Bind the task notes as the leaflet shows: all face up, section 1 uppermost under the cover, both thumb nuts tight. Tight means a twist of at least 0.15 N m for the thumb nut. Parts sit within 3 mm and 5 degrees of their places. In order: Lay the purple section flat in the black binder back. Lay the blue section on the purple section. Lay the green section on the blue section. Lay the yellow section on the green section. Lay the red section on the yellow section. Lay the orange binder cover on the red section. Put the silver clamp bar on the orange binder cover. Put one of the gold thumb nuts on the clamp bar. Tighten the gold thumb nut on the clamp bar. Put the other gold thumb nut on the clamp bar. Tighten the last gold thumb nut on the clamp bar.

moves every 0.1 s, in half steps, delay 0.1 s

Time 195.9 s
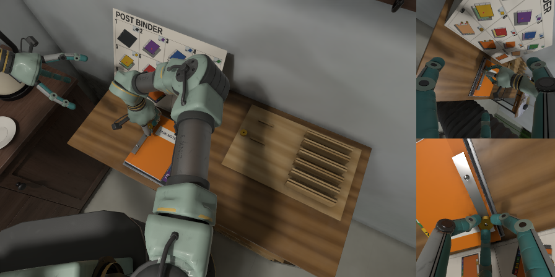C567 R443703348502600498482502598019t500483646i515509646m485509645e494605322 L394657364570571512557435550142t500582647i571459647m429459647e328617290

R502498498502606498500m511494495
R502496498504632498500
R502496498502642496500
R502496498504646498500
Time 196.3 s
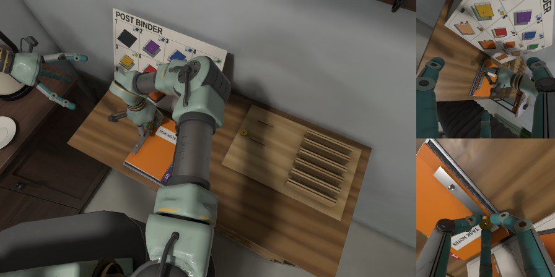C567 R443703348502600498525501597019t500483646i516508646m486509645e495606321 L394657364570571512557435550142t500582647i571459647m429459647e328617290

R502498498504646498500
R502498498504648498500i486495493m508493495
R502498498502648496500t500511495i484495492m509492494
R502496498502648496500t500512494i482494491m511490493
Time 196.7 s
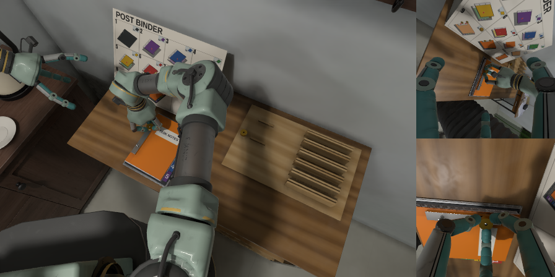C567 R443703348502600498586499551019t500483646i517507646m486510645e497609321 L394657364570571512557435550142t500582647i571459647m429459647e328617290

R502496498502648496500t500514494i480493490m512489492
R502496498504648496500
R502496496504648496500i481494490
R502498496504646498500t500513494
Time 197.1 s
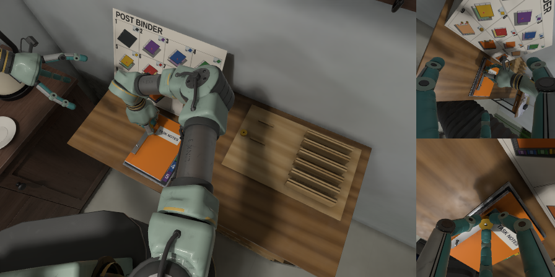C567 R443703349502600498596497474018t500483646i516506646m486510645e498612320 L394657364570571512557435550142t500582647i571459647m429459647e328617290

R503496494504646498500t500512494i483497492m511488492
R503496494504646498500t500511494i483498492
R502496496502648496500t500511495i483499493m509487493
R500496496502648496500i483500493
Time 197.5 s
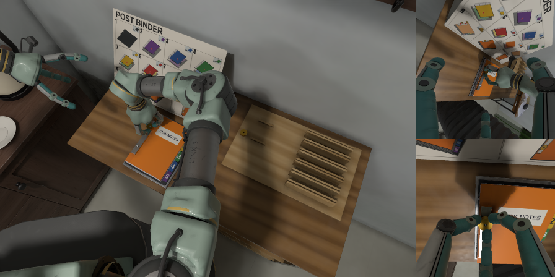C567 R443703349502600499558498418018t500483646i516505646m486511645e500616319 L394657364570571512557435550142t500582647i571459647m429459647e328617290

R500496496502624498500
R500496496502582498500
hold
Ri483500493m509486493
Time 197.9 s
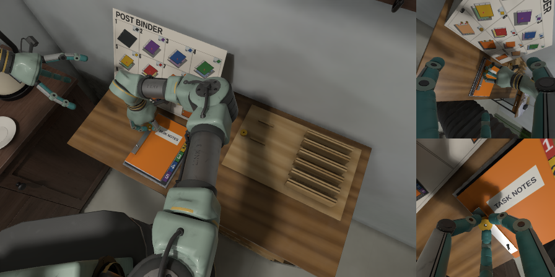C567 R443703349502600498483499401018t500483646i515506646m485510645e501619318 L394657364570571512557435550142t500582647i571459647m429459647e328617290

hold
Ri484501493
hold
R500496496500524500500t500510495i484502493m508486493
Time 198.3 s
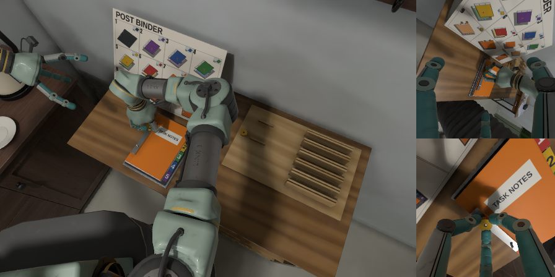C567 R443703348502600498476499403018t500483646i515506646m485510645e501619318 L394657364570571512557435550142t500582647i571459647m429459647e328617290

R500496496502564500500
R500496496502580498500
R500496498502564498500i484501493m510485493
hold
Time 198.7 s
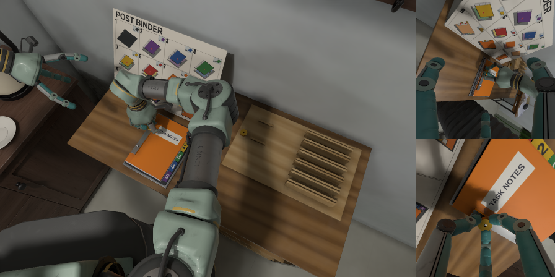C567 R443703348502600498455499411018t500483646i514507646m484509645e501621318 L394657364570571512557435550142t500582647i571459647m429459647e328617290

hold
hold
R498496498
hold
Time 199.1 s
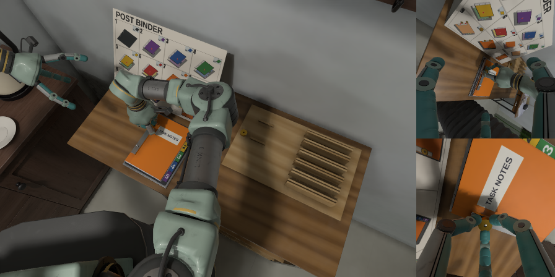C567 R443703348502600498442500419018t500483646i514508646m483508646e501622318 L394657364570571512557435550142t500582647i571459647m429459647e328617290

Rt500511495m512487492
R498496498500518500500
R498496498502550500500
R498496498502564500500
R500496498502552500500
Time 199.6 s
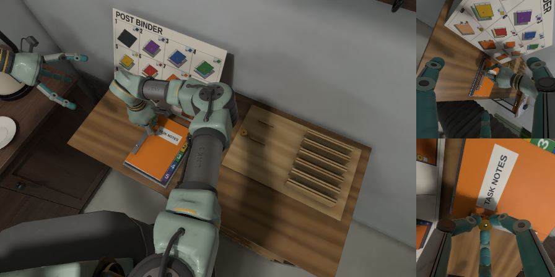C567 R443703348502600498436500423018t500484646i514508646m483508646e501622318 L394657364570571512557435550142t500582647i571459647m429459647e328617290

hold
hold
Rt500510495m512488492
hold
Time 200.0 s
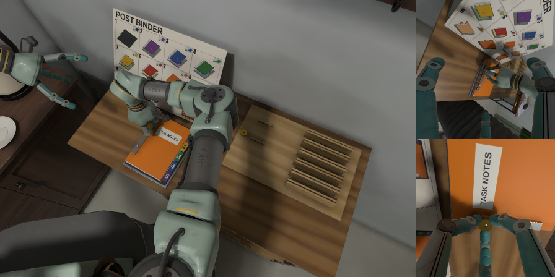C567 R443703348502600498421500439018t500484646i514508646m483508646e502624317 L394657364570571512557435550142t500582647i571459647m429459647e328617290

hold
R500496498500542498500
R500496498502578498500
R500496498502578498500
R500496498502552498500
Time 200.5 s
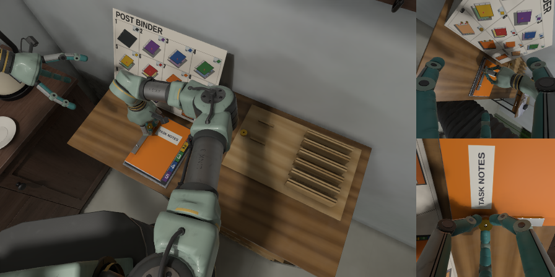C567 R443703348502600498412501452018t500484646i514508646m483509646e502624317 L394657364570571512557435550142t500582647i571459647m429459647e328617290

hold
Ri484501493m513487491
hold
hold
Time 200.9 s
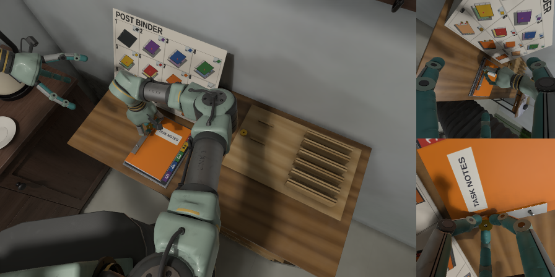C567 R443703348502600499404502473018t500484645i514508646m484509646e502626316 L394657364570571512557435550142t500582647i571459647m429459647e328617290

R500496498500544500500
R500496498502578500500
R500496498502578500500
R500496498502552500500
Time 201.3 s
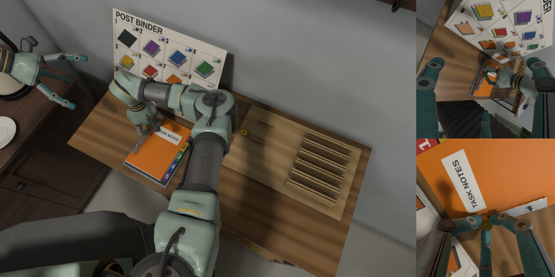C567 R443703348502600498402502482018t500484645i514508646m484510645e502627316 L394657364570571512557435550142t500582647i571459647m429459647e328617290

Ri482504492m510483491
Ri484499492m512482490
Rt500513494i486494493m511482491
Rt500514493i486492492m511481490
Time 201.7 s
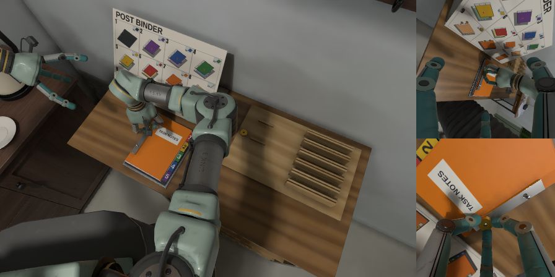C567 R443703348502600499401502510018t500483646i511513645m486511645e502629315 L394657364570571512557435550142t500582647i571459647m429459647e328617290

R504496496500508500500
R504496496500544498500
R504496496500578498500i487492493
R502496496502576498500m510481491
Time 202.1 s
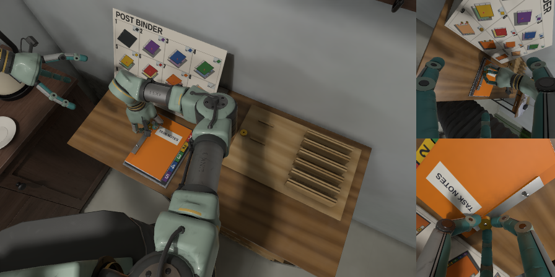C567 R443703348502600498401502515018t500483646i512512645m487511645e502629315 L394657364570571512557435550142t500582647i571459647m429459647e328617290

hold
R501498494500524500500i481493491m512489492
hold
hold
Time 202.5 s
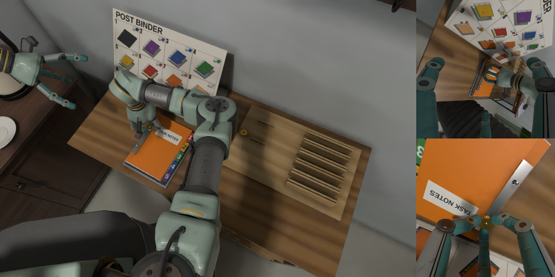C567 R443703348502600498411503546019t500483646i515510646m484506645e502631314 L394657364570571512557435550142t500582647i571459647m429459647e328617290

hold
R502498498500504500500t499515492i479492488m517488489
R502498498500506500500t499519490i475488484m522486485
R502498498502514500500t499520489i474488483m523486484
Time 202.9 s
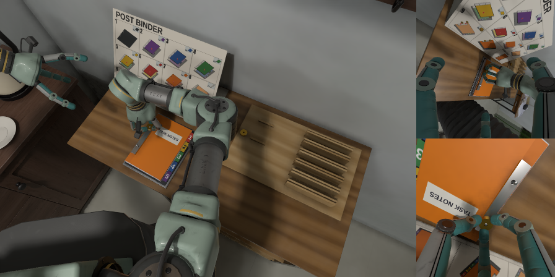C567 R443703348502600498412503547018t500484645i515509646m484506645e502631314 L394657364570571512557435550142t500582647i571459647m429459647e328617290

R502498498502522500500t499520489
R500498498502530500500t499519489
R500498498500534498500t499519489
R500498498500526498500t499519489
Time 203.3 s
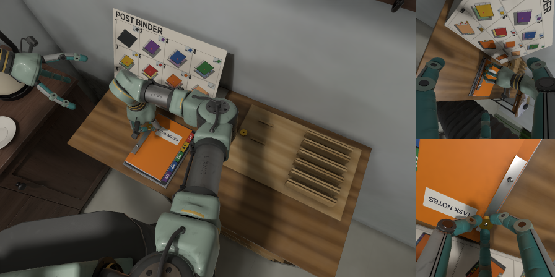C567 R443703348502600499418502557018t500484645i516507646m485508645e502632314 L394657364570571512557435550142t500582647i571459647m429459647e328617290

R500498498500516500500
Ri471491482m522483484
hold
hold
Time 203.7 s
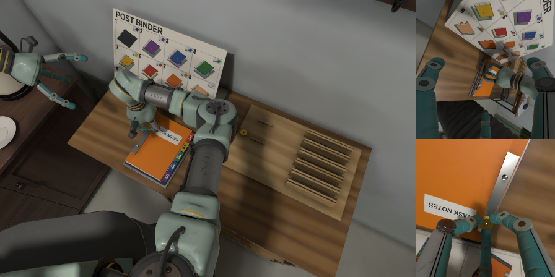C567 R443703348502600498423503564017t500484645i516506646m485509645e502633314 L394657364570571512557435550142t500582647i571459647m429459647e328617290

hold
hold
Ri470493482
R500500498
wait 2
R500500498500528498500
R500500498502550498500e487534487
R500500498502552498500
Ri469494482m522481483
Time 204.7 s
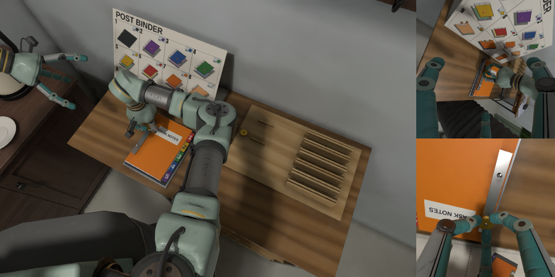C567 R443703348502600498433503574018t500484645i516506646m486510645e502634313 L394657364570571512557435550142t500582647i571459647m429459647e328617290

R502500498
Rt500520489i472490482m520479484
hold
hold
Rt500511495i485493492m511490493
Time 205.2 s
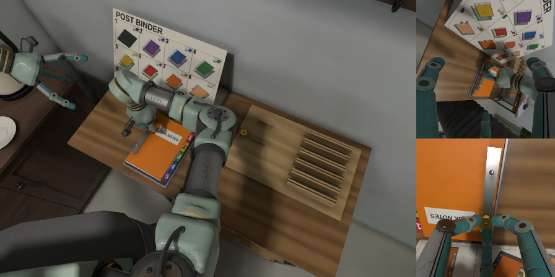C567 R443703349502600499440502580017t500484645i513511646m487510644e501637312 L394657364570571512557435550142t500582647i571459647m429459647e328617290

Rt500499500i499500500m501500500
Rt500499500i501501500m499501500
Rt500498500i502502500m497501500
Rt500497500i502502500m497501500
Rt500494500i505502500m494501500
Ri505501500m493501501
